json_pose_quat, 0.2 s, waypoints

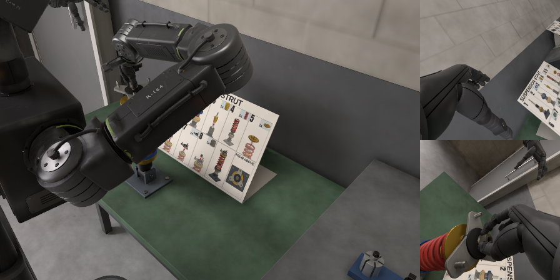R 358 139 370, 22 5 -97, 12 99 8, 3, tips 15 27 104, 22 48 104, 5 37 53, -8 36 47, -18 35 43. L 400 450 462, 41 -43 -81, -71 41 -57, 81, tips 13 10 103, 18 -89 104, 3 -90 105, -11 -90 102, -24 -88 86. Base. Camera -37 -694 835, 51 63 -59, 78 -63 0
{"right": {"position": [0.358, 0.139, 0.370], "rotation": [0.109, 0.063, 0.991, 0.035], "gripper": 0.003, "thumb": [0.015, 0.027, 0.104], "index": [0.022, 0.048, 0.104], "middle": [0.005, 0.037, 0.053], "ring": [-0.008, 0.036, 0.047], "little": [-0.018, 0.035, 0.043]}, "left": {"position": [0.400, 0.450, 0.462], "rotation": [0.080, -0.454, 0.835, -0.301], "gripper": 0.081, "thumb": [0.013, 0.010, 0.103], "index": [0.018, -0.089, 0.104], "middle": [0.003, -0.090, 0.105], "ring": [-0.011, -0.090, 0.102], "little": [-0.024, -0.088, 0.086]}, "base": [0.000, 0.000, 0.000]}

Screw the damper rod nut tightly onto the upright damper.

{"right": {"position": [0.360, 0.141, 0.369], "rotation": [0.110, 0.078, 0.990, 0.033], "gripper": 0.000, "thumb": [0.017, 0.045, 0.098], "index": [0.017, 0.033, 0.097], "ring": [-0.009, 0.035, 0.047]}, "left": {"position": [0.400, 0.451, 0.461], "rotation": [0.079, -0.454, 0.835, -0.301]}, "base": [0.000, 0.000, 0.001]}
